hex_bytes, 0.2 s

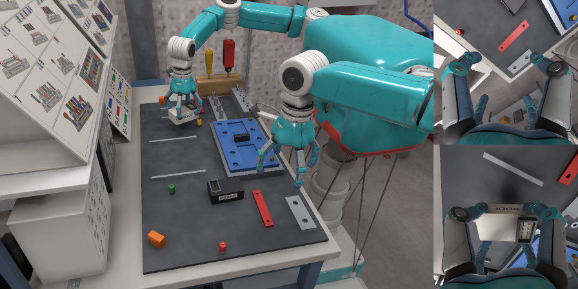R -111 548 934, -3 100 -4, 98 2 -18, 76, tips 0 -45 123, 44 0 123, 0 44 123, -44 0 123. L 153 438 513, -1 100 0, -20 0 98, 100, tips 0 57 123, 57 0 123, 0 -57 123, -57 0 123. Base. Camera 636, 0 60 80, 100 -1 0

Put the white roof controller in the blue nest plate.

7C29F47CE7F37F550B8428008017F37F37F37F380D7F37F380D7F37F380080080080080080034D800800800800800800800800800800800800800800800
